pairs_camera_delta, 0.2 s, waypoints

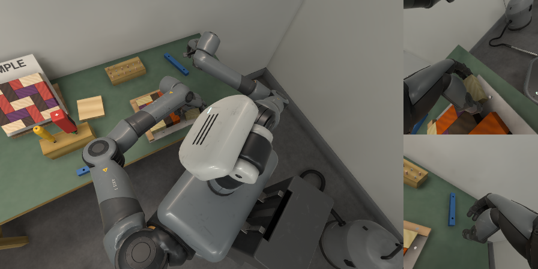R -42 -356 977, -11 37 92, -29 -90 32, 33, tips 17 22 123, 26 72 124, 6 71 125, -13 40 67. L -46 -105 978, -17 41 90, -94 20 -27, 76, tips 17 -1 124, 28 -93 125, 6 -93 124, -13 -41 59. Base. Camera 905, 10 -40 -91

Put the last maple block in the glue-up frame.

R: position x=+1 y=+1 z=+0 thumb thumb_x=+0 thumb_y=+0 thumb_z=+0 index index_x=+0 index_y=+0 index_z=+0 middle middle_x=+0 middle_y=+0 middle_z=+0 ring ring_x=+0 ring_y=+0 ring_z=+0 | L: position x=-13 y=+3 z=-11 rotation rx=-2.1 ry=-6.1 rz=+1.3 grip=+1 thumb thumb_x=+0 thumb_y=+1 thumb_z=+0 index index_x=+0 index_y=+0 index_z=+0 middle middle_x=+0 middle_y=-1 middle_z=+0 ring ring_x=+0 ring_y=+1 ring_z=+6 | base forward=+0 left=+0 turn_left=+0.0
